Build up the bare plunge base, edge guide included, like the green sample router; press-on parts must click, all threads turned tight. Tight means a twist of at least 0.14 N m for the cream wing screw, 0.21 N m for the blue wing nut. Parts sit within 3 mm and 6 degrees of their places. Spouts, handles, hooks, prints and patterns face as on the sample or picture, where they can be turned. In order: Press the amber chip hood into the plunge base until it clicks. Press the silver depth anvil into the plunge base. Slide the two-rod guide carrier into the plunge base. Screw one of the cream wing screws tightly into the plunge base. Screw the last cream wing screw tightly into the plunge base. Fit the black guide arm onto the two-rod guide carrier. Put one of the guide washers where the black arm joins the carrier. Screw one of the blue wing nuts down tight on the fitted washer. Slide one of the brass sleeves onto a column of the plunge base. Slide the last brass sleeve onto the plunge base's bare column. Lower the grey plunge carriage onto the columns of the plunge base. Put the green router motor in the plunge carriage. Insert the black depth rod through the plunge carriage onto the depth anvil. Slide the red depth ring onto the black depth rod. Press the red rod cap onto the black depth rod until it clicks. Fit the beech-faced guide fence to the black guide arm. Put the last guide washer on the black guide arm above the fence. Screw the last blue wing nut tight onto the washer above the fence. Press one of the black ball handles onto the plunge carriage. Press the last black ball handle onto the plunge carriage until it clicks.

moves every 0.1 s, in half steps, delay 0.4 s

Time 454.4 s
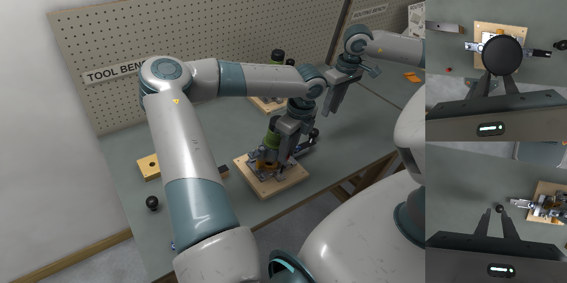C545 R604653438500600500412500453031e683594407 L557656389500600500573500568033e477575365

L436486434e432484468
L418524420e415504464
L411550413
L411564413
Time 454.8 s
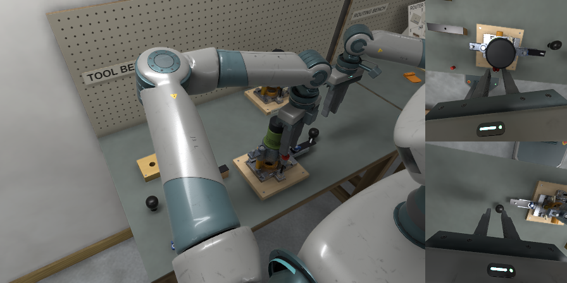C545 R605653438500600500412500453031e683594407 L556644389500600500573500568033e475568362

L413570412
L414574413
L416576415
L418578418e422548455
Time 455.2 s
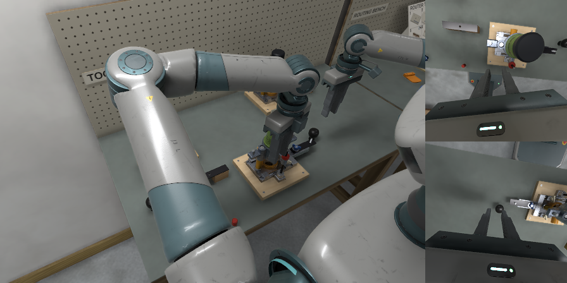C545 R604653438500600500412500453031e683594407 L543648377500600501573500568033e460570356

L426574424
L435568432
L450558446
L463548460
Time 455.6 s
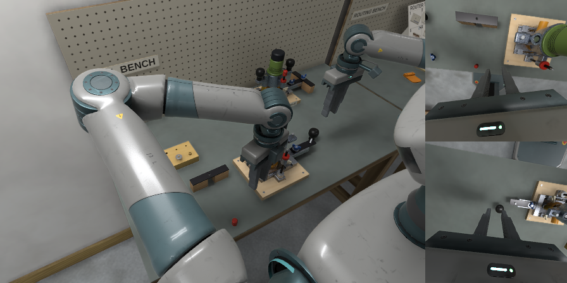C545 R605653438500600500412499453031e683594406 L531659365500600501573500568033e449576351

L476534474
L486520485500498500500
hold
hold
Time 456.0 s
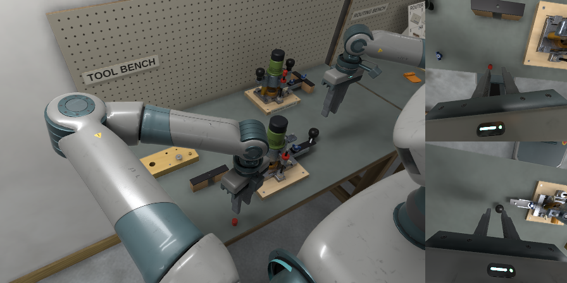C545 R604653438500600500412500453031e683594406 L520670354500600500573500568033e438583344

hold
L499512499
L499526499
L499542499
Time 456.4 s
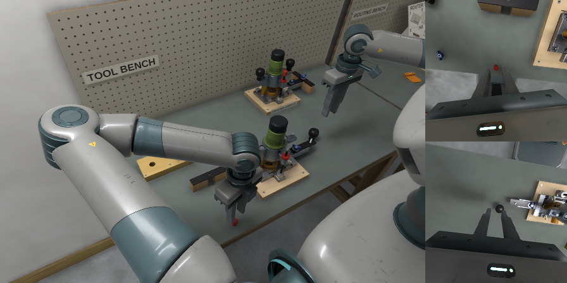C545 R605653438500600500412500453031e683594406 L517675351500600500573500569033e436587342

L500548497
L499544499
L499534496
L500520497500500500500
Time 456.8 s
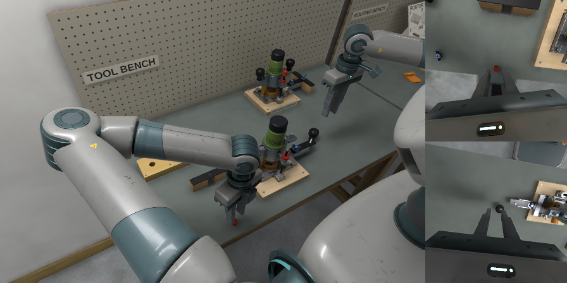C545 R605653438500600500412500453031e683594406 L517677351500600500573500569033e436588342

hold
hold
hold
hold
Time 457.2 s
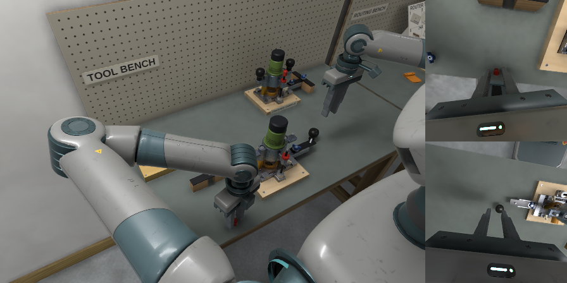C545 R604653438500600500412500453031e683594406 L517685351500600500573500569033e436595343

L497498497500500500468
hold
hold
hold
hold
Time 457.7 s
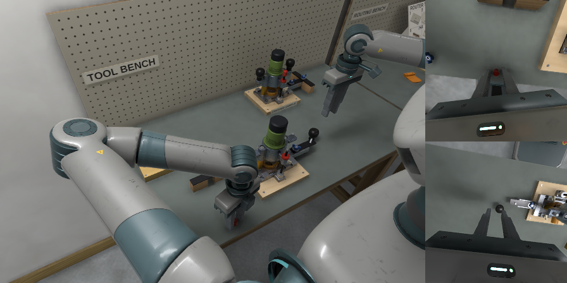C545 R605653438500600500412500453031e683594406 L517685351500600500573500569031e436596343

hold
L504484502
L511466509500498500500
L525442521500496500500
L538424535500494500500
L552412547500490500500
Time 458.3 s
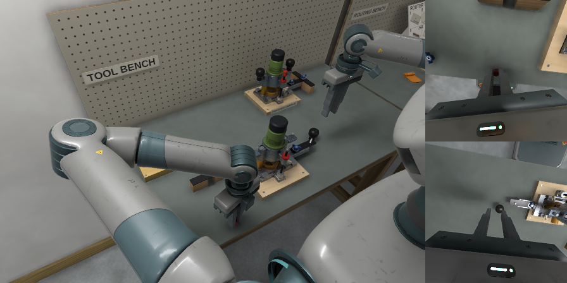C545 R605653438500600500412500453031e683594406 L517685351500600500573500569016e436595343

L563406556500488500500
L568404562500488500500
L571404565501488499500
L574406568501488499500e572436534
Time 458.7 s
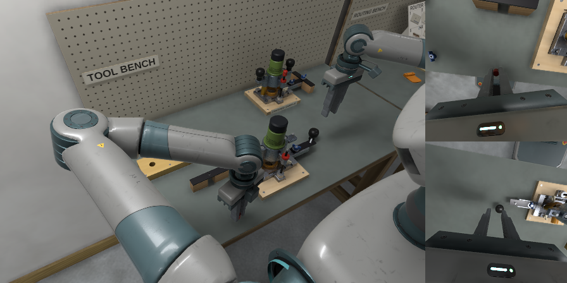C545 R604653438500600500412500453031e683594406 L521676355500600500571500570016e441587346

L574408568501486499500
L577410571500486500500
L577414571500486500500
L578418572501486499500
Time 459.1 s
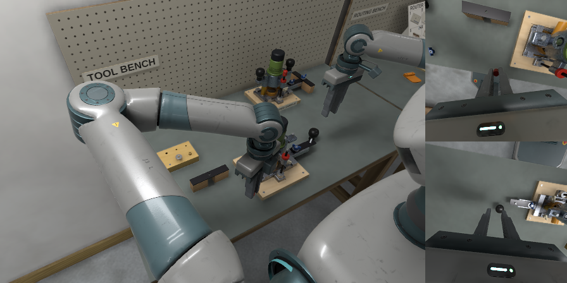C545 R605653438500600500412500453031e683594406 L531663364499600499567501575016e449579351

L575426569501486499500
L568444562501488499500e577474524
L557466553503490500500
L537496534
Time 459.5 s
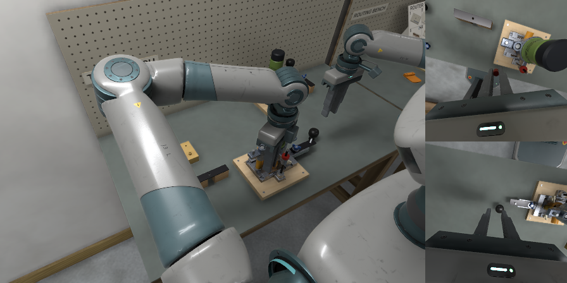C545 R605653438500600500412500453031e683594407 L543648376499600499561501580016e462569357

L519516518503496500500
L506520503501498499500
hold
hold
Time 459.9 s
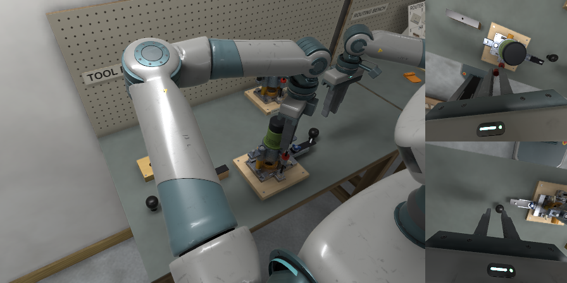C545 R605653438500600500412500453031e683594407 L556638388500600499554501584016e476564361

hold
hold
L500500497
L499506499
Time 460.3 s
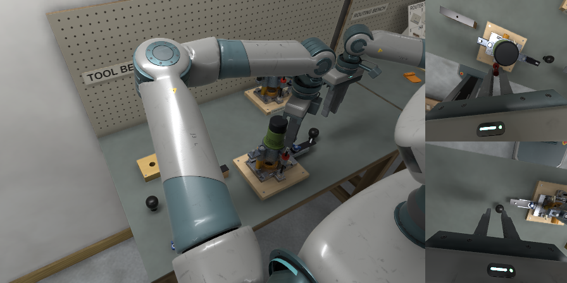C545 R604653438500600500412500453031e683593407 L557641390500600500553500585016e477566362

L499510499
L499512499
L499514499
L499514499
L499512496
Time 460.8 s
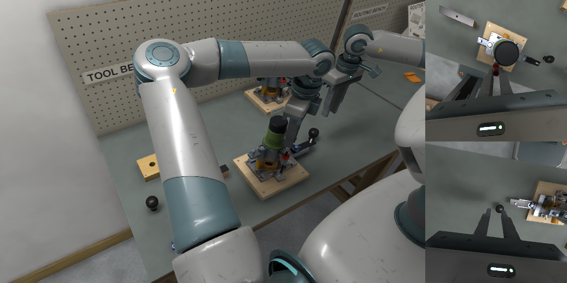C545 R605653438500600500412500453031e683594407 L557641390500600500553500585016e477566362

L499510496
L499508496
L500508497
L500506497
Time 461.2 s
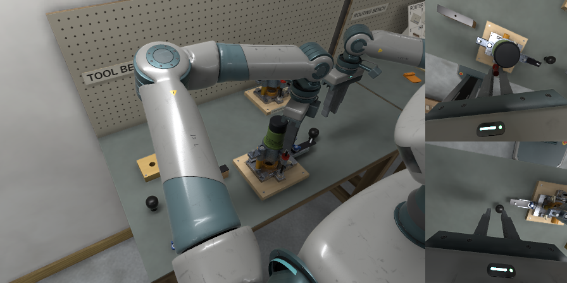C545 R605653438500600500412500453031e683594407 L557644390500600500553500585016e477568363

hold
hold
hold
hold
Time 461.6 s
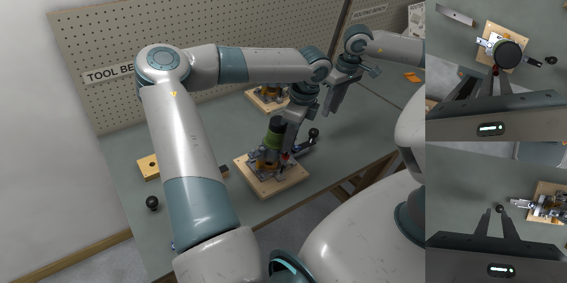C545 R605653438500600500412500453031e683594407 L557645390500600500553500585016e477569363

L497502497
L497506497
L499510499
L500512497
L500514497
L499518496
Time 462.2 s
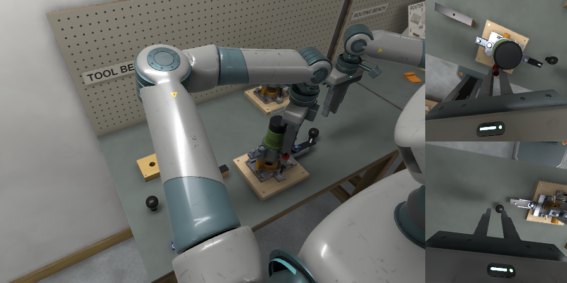C545 R605653438500600500412500453031e683594407 L557646390500600500553500585016e477569363

L499524496
L497528497
L497532497e501514504
L497536497
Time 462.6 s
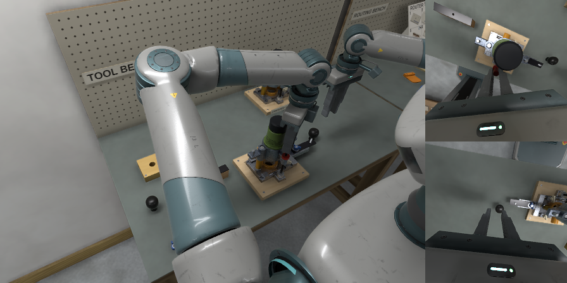C545 R605653438500600500412500453031e683593407 L557647390500600500553500585016e477570363

L497538497
L500500500500500500500
L499500499
hold
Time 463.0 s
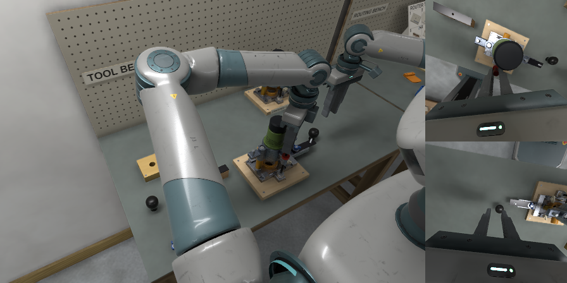C545 R605653438500600500412500453031e683593407 L557647390500600500553500585016e477570363

hold
hold
hold
R500498497500500500510 L500500497500500500510
